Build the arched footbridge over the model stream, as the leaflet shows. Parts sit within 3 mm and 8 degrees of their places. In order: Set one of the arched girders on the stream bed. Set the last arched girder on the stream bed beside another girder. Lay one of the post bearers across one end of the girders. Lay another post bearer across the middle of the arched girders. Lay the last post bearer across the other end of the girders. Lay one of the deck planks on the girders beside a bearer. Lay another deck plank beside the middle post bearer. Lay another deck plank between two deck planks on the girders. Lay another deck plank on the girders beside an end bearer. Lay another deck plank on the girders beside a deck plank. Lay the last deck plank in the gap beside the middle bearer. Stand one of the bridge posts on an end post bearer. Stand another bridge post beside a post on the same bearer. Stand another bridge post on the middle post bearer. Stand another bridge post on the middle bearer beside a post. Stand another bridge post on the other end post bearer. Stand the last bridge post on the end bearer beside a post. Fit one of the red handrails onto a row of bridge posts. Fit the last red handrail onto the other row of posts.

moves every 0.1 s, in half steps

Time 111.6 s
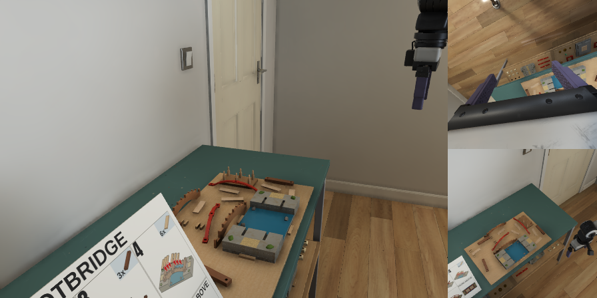C520 R616549451500600500445500416110e679524507

hold
B503502501
B510508505
B519515509
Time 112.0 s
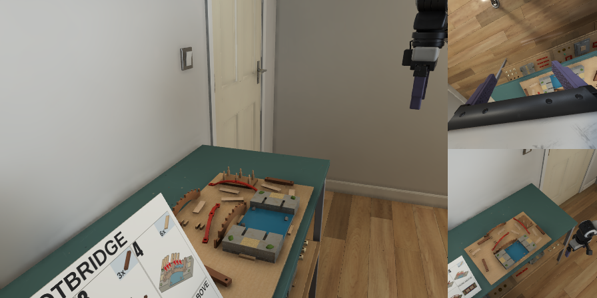C520 R612549450500600500446500416110e676524506

B529523514
B537530518
B543535521
B547538523
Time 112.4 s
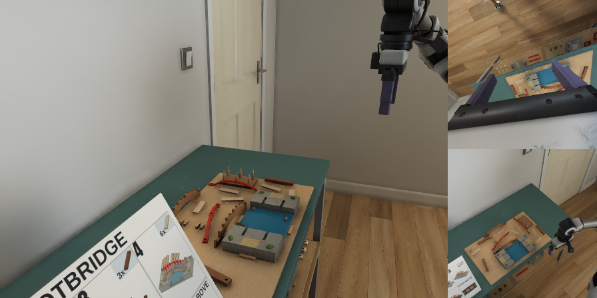C520 R588549441500600500451500413110e652524501

B549540524
B549541524
B548540523
B544536521
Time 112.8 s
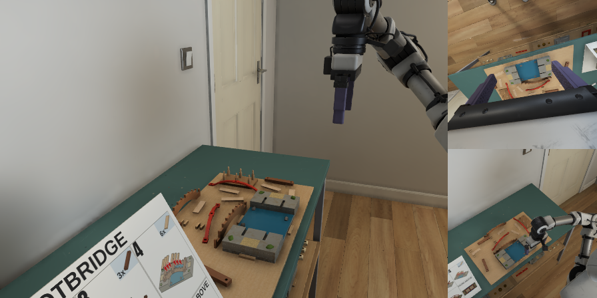C520 R559549427501600500457500410110e618524492

B539531519
B532526516
B523519512
B514511507
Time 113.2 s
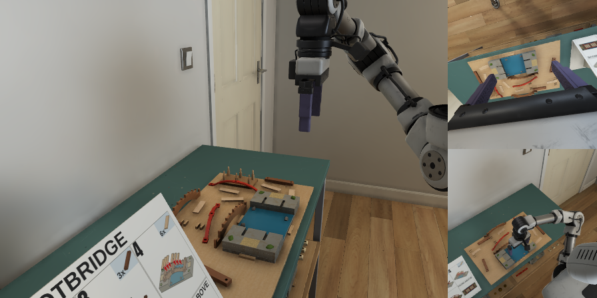C520 R541549417501600500461500408110e595524484

hold
hold
hold
hold
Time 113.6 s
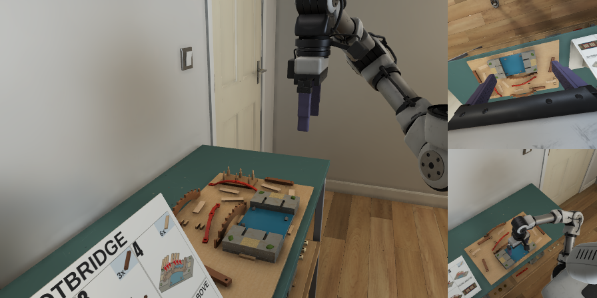C520 R541549418500600500461500408110e593524483

hold
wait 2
E496502
E477511
E449524
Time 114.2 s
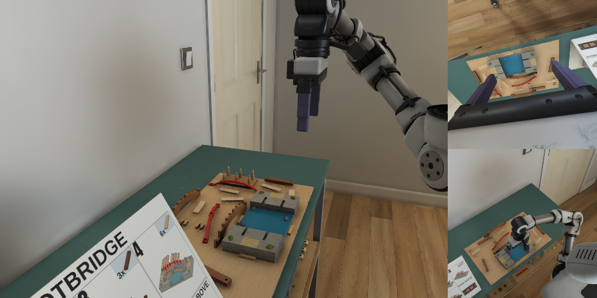C520 R541549417500600500461500408110e593524483

E427534
E424536
E443527
hold
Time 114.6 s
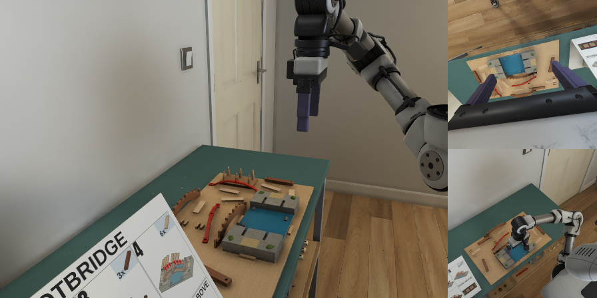C520 R541549417500600500461500408110e593524483

hold
hold
hold
hold
hold
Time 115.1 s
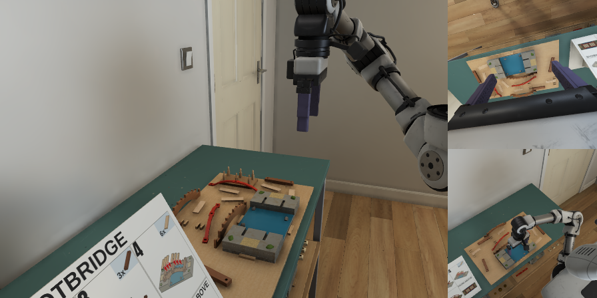C520 R541549417500600500461500408110e593524483

R493504505500504500460
R487510510500508500460
R473518518500516500460
R462524527500524500500
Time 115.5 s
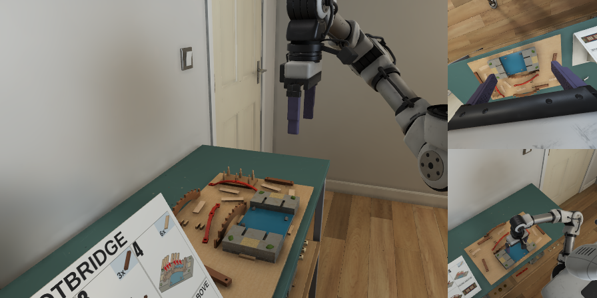C520 R537552420501600500453500412101e593525484

R450532536500530500460
R444538541501534502460
R439540541501536502460e497500499
R439540541500538500460e491502499
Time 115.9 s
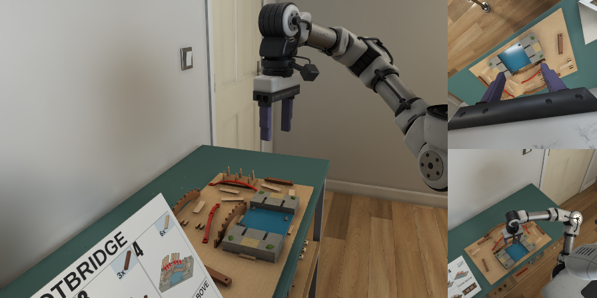C520 R525560429501600500432500426064e592526484

R440542543500538500460e475526506
R440542543501536502463e468538511
R437544542501536502500
R439542541501536502500
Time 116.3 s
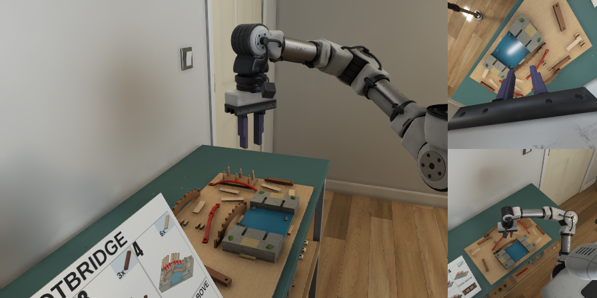C520 R512569438501600500415500448025e586531485

R440544543501538502500
R440544543501538502500
R439544541500536500500
R439546541500536500500
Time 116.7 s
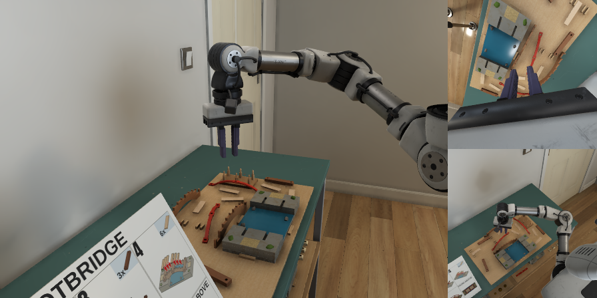C520 R499578447501600499404501473020e580534484

R438548544501536502500
R440548543501536502500
R440550543501538502500
R439552541501538502500
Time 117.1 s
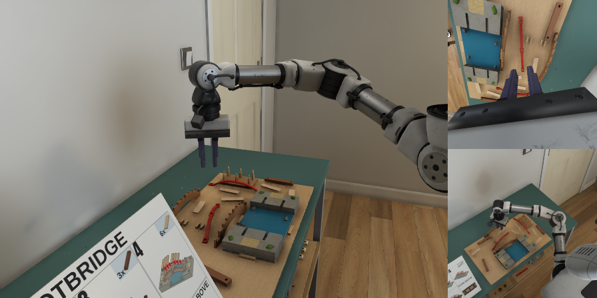C520 R486589457500600499400500501020e573539483

R439554541501536502500
R439558541501536502500
R439564541500536500500
R443568539500534500500
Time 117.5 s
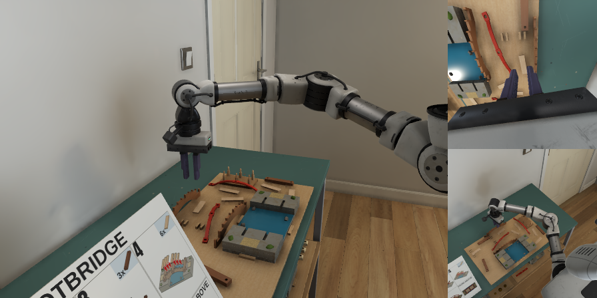C520 R473602466501600499404501528020e563546479

R456566530501526502500
R469558520503518501500
R485540511
R494524502501502502500
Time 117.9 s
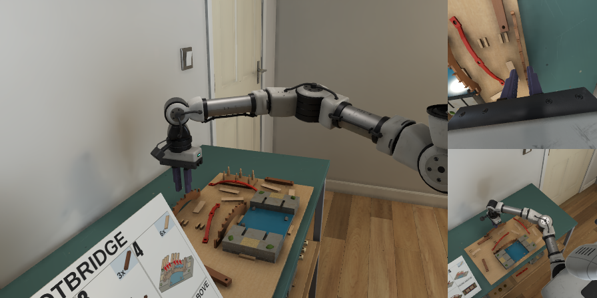C520 R467613470500600500408500538020e557553477

R500510500
R500504500
R500502500
hold
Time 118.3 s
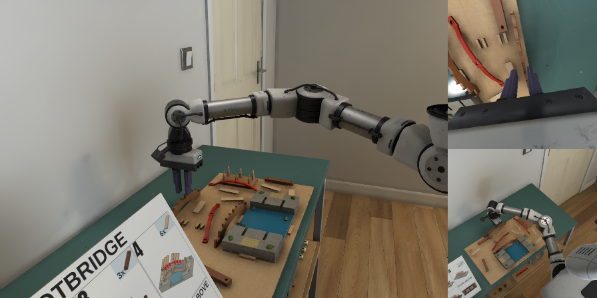C520 R467614470500600500408500538020e557554477

hold
R499508503498502501500
R495520504497502499500
R495532504
R498536501
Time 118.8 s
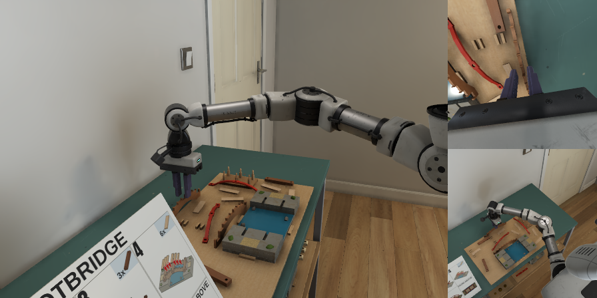C520 R467618471500600499408501539020e556556477

R500532500
R500522500
R500512500
R499506498
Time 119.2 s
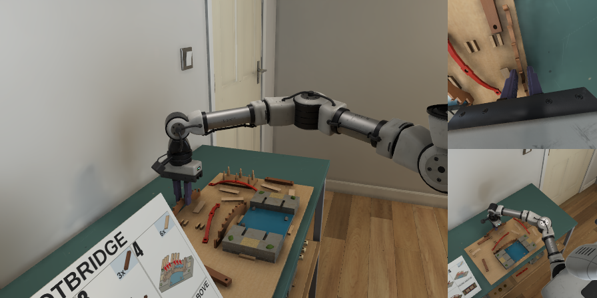C520 R467623471500600499408501539020e556559477

R500502500
hold
R500500500500500500481
hold
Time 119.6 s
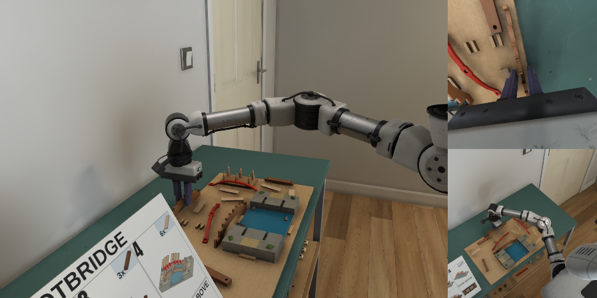C520 R467623471500600499408501539019e556559477

hold
hold
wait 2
R500498500
R500488500
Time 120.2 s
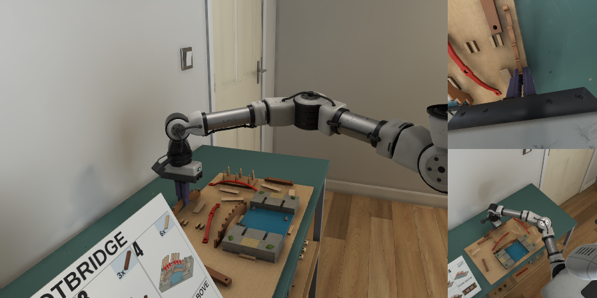C520 R467623470500600499408501539006e556559477

R500478500
R503472501
R508470499501500502500
R524472490
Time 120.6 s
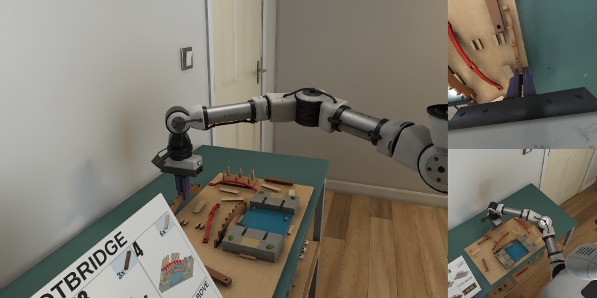C520 R467618470500600499408500539006e557556478

R543476484500500504500
R565478474501502508500
R582478467502502510500
R593478463500500511500
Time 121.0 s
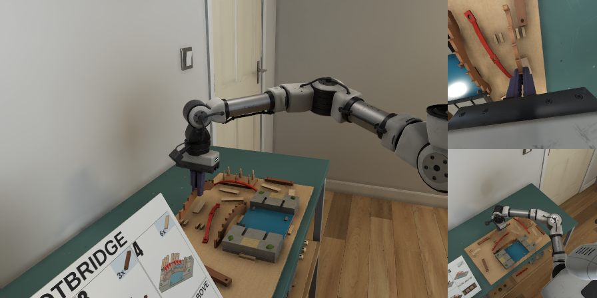C520 R480613465494600501408494540006e571550486

R595482464500500511500e594462532
R597484463500502511500e593464525
R596486461502502510500
R595492462502500510500
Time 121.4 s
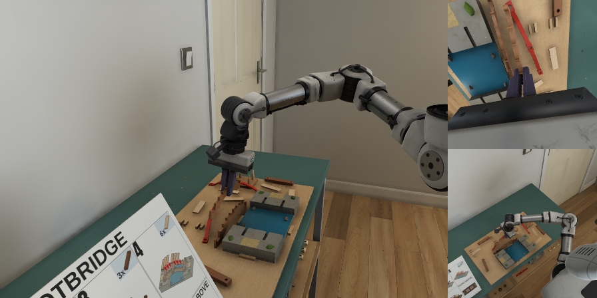C520 R501609457486599503410486540006e591542491

R591500463501500508500
R574510471501502508500
R553516477501502506500
R528518488499500503500
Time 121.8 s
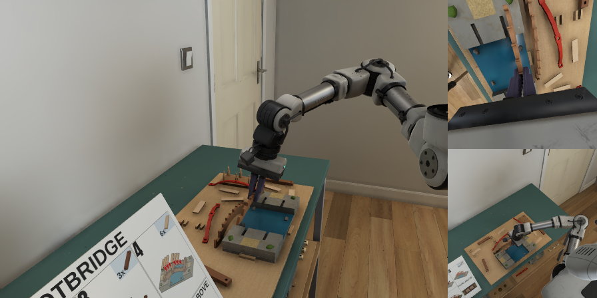C520 R517611451480598505411479541005e605540493

R509516496
R500510500
R500504500
hold
hold
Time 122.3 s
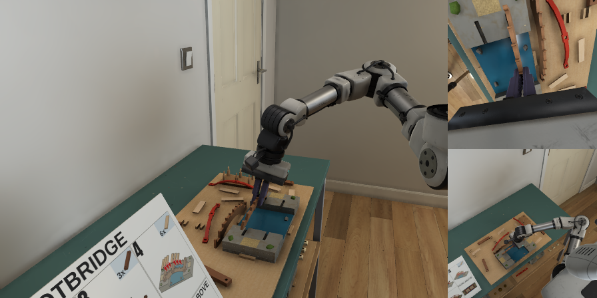C520 R518614450480598504411480540005e606541494

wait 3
R498508501
R498516501
R501514502
R503508503502502499500
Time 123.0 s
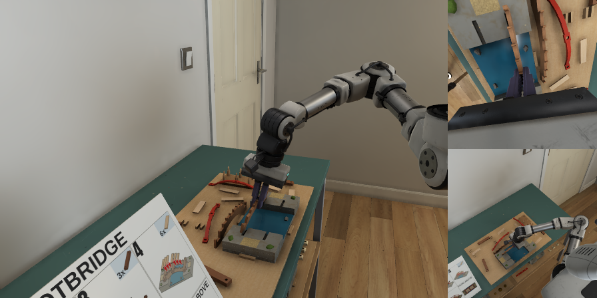C520 R518616451480598505411480540006e606542494

R503506503
R502504504
R501504502502500499500
R503504501504500498500
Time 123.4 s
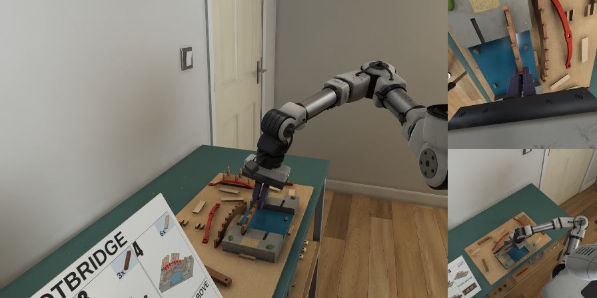C520 R518616451480598506411479540006e605542494

R503506501505498496500
R504504500502496495500
R501506502498498486500
R496506502492500475500
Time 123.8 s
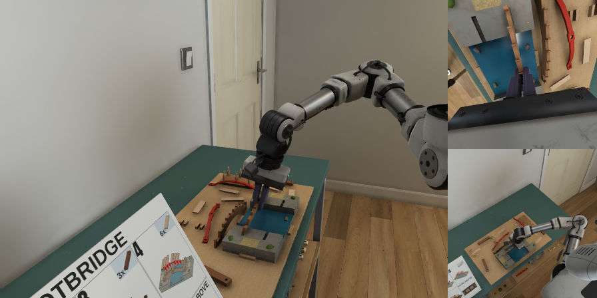C520 R518617451484599506409483539006e603541493

R494508502490500472500
R494508502491500478500
R496504502495500487500
R500502500
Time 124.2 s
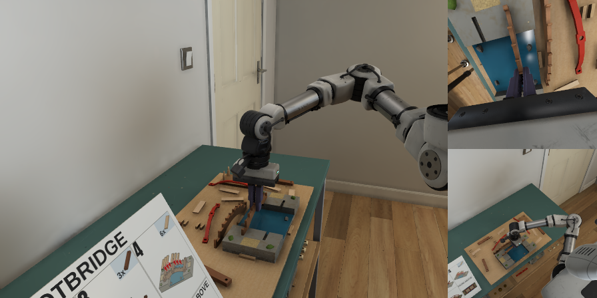C520 R517618451500600499408501539006e595543493

hold
hold
R500502500500500500510
hold
hold
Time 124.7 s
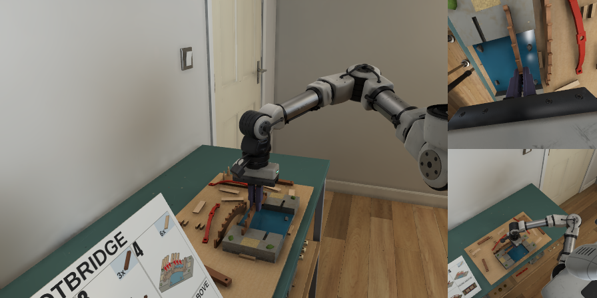C520 R517618451500600499408501539006e595543493

hold
hold
hold
R500494500
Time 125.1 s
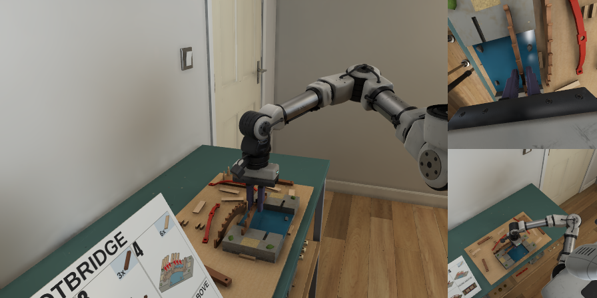C520 R517618451501600499408501539016e595544493

R500486500
R498474501
R498460501
R496458500500502500504
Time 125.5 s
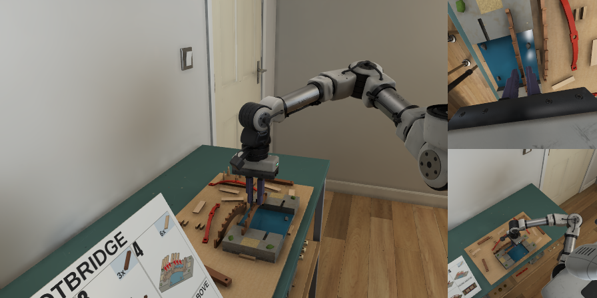C520 R517612451500600499408501540016e596541492

R488470498
R467488494500502500500
R444502491500504500500
R437514490
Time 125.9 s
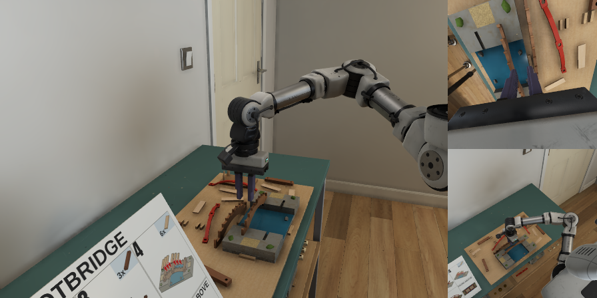C520 R508610450500600499409501542020e590540490

R441522490502504499500
R458524494
R479520496
R494514501
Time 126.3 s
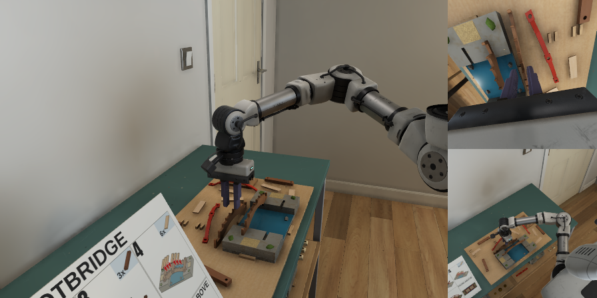C520 R501614449501600500410501543020e581543488

R500506500
R500502500
hold
hold
R499510498
